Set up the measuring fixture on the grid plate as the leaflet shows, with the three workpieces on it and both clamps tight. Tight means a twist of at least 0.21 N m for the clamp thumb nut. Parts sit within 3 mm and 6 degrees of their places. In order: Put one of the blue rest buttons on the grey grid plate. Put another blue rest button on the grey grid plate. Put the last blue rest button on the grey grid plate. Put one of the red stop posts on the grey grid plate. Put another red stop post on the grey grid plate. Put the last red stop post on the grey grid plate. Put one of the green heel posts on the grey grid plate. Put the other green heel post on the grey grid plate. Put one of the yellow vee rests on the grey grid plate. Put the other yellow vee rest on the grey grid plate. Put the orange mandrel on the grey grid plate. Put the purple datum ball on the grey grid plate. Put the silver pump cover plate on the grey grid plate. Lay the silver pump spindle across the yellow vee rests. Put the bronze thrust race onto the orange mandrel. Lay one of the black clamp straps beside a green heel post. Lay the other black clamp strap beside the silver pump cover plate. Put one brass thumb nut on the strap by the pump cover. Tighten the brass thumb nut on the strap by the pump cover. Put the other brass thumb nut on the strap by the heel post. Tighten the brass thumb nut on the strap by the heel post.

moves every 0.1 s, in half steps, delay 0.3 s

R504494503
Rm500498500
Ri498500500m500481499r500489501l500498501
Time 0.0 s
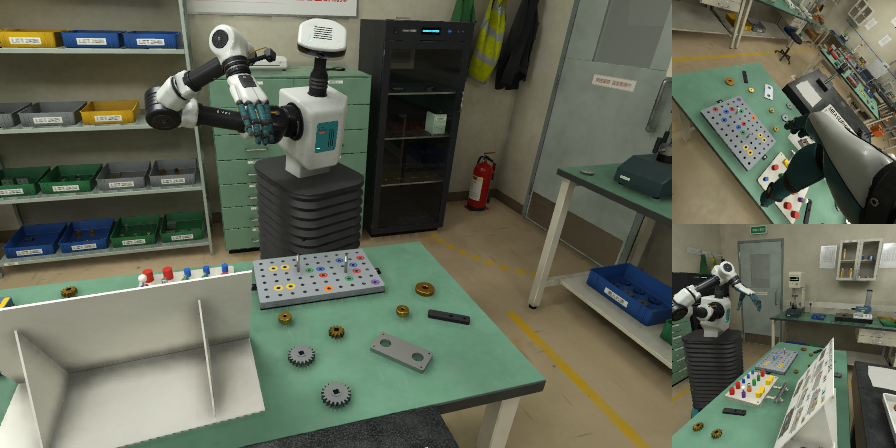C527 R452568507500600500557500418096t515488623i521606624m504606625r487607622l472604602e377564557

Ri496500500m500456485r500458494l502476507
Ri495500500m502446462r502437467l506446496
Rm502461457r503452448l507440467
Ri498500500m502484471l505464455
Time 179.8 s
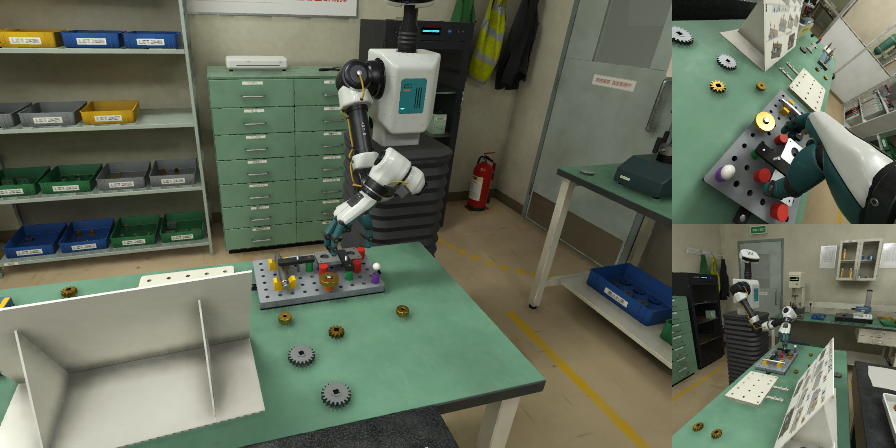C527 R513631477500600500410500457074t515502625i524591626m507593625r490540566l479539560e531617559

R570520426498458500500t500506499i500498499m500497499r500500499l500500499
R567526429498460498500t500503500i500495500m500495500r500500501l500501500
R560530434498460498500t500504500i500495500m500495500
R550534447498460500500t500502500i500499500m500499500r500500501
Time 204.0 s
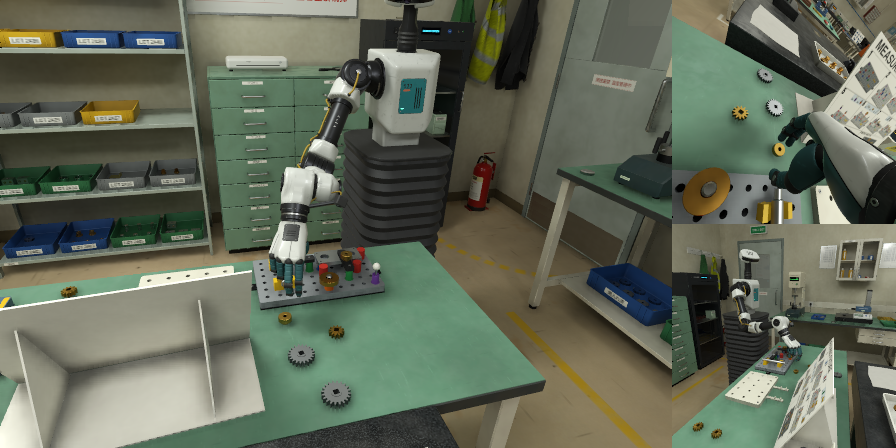C527 R475640442501600501498501400044t515517624i524576625m506576625r490540566l478539559e486604546

R496518497
R502510502
R504504503500500500500
hold
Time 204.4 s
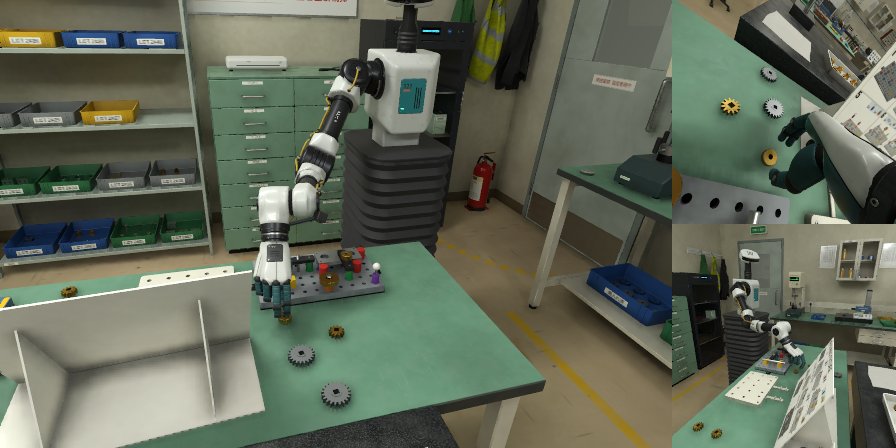C527 R472646439500600500508500400044t515517624i524576625m506576625r490540566l478539559e486599541

hold
hold
R506518503t500505500i500495500m500495500
R510534501
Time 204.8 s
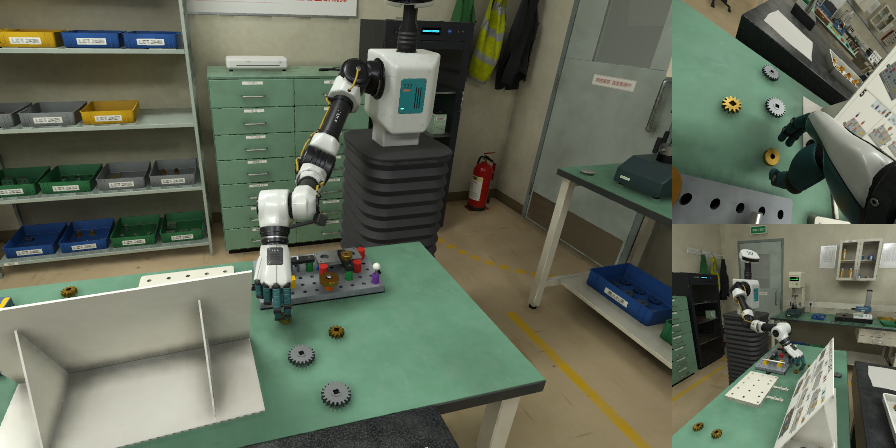C527 R472647439500600500508500400044t515517624i524576625m506576625r490540566l478539559e487599541

R510534501i500496500m500495500
R504516501t500503500i500496500m500495500
R502506502t500503500i500496500m500495500
Rt500503500i500496500m500495500
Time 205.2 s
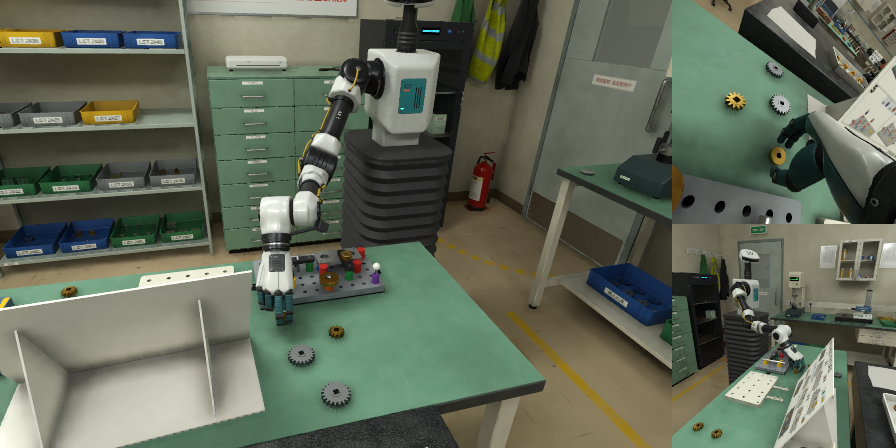C527 R474653438500600500508500400034t515522624i524571625m506571625r490540566l478539559e489599540

Rt500504500i500496500m500495500
Rt500504500i500496500m500495500
Rt500499500i500496500m501500500
Ri500495500
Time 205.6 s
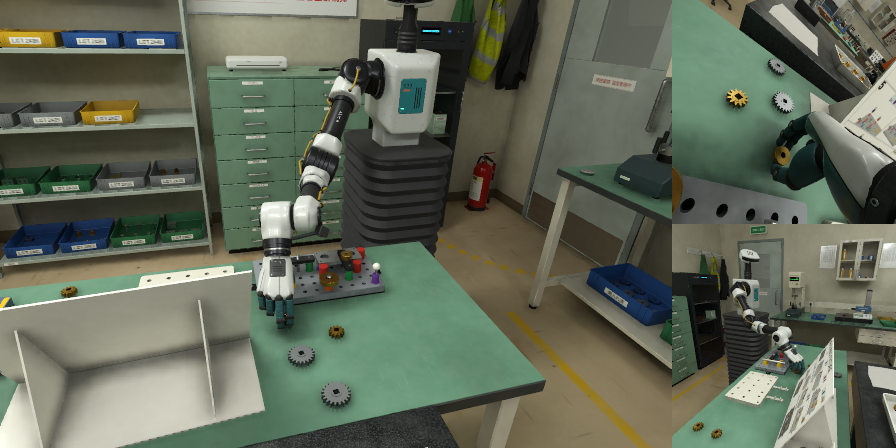C527 R473654438500600500508500400027t515525624i524567625m506566626r490540566l478539559e489599540

Rt500504499i499500500m500497499
Rt501512498i499499499m499494498r500500498l501500499
R501494504t501513498i499498499m499494498r500500497l501500497
Ri500496499r500500497
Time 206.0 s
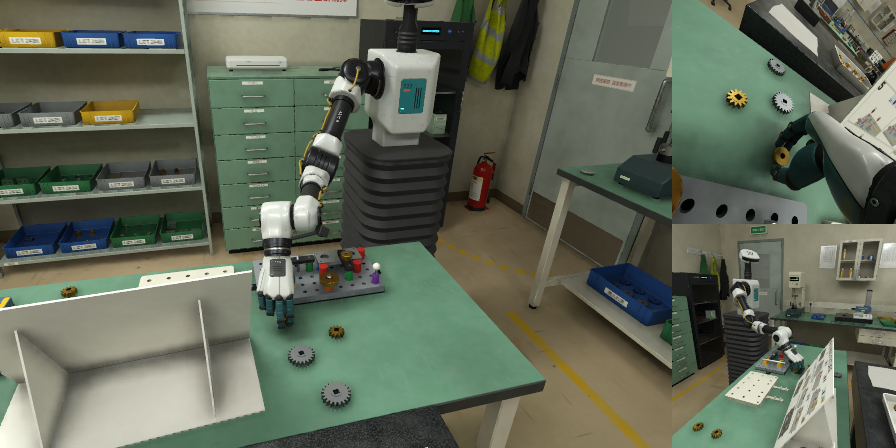C527 R474654438500600500508500400025t515524624i524564625m506565625r490540566l478539559e489599540

R499494504m500494498r500500497l501500497
Ri499495499m500493498r500500497
Rr500500497l500500498
Rt500511497r500500497l500500498
